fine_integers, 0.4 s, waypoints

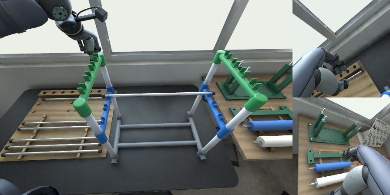R 381 -440 344, 0 0 -100, 88 -48 0, 96, tips 15 -12 123, 21 106 124, 4 106 125, -13 107 122, -28 104 102. L 549 255 337, -10 -1 -100, -99 -13 10, 18, tips 15 -30 124, 23 -63 125, 6 -63 125, -10 -40 66, -21 -40 59. Base. Head 6 49. Camera 128 8 611, 66 6 -75, 10 -100 0
38090,-43974,34353,-27007,-15984,14,9600,1495,-1204,12306,2111,10564,12424,395,10632,12533,-1254,10668,12163,-2815,10435,10223,54874,25505,33672,23009,-20263,-993,1816,1489,-3014,12425,2345,-6318,12509,637,-6343,12491,-1013,-3992,6597,-2131,-3958,5950,0,0,0,978,8509

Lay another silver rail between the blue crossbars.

38065,-43985,34321,-27014,-15983,21,9600,1492,-1200,12307,2112,10562,12425,393,10631,12533,-1256,10666,12164,-2816,10434,10224,50362,36194,25348,22826,-20015,-1437,1821,1502,-3005,12424,2343,-6324,12508,636,-6305,12488,-1026,-4029,6515,-2094,-3961,5927,-2,0,3,1000,8504
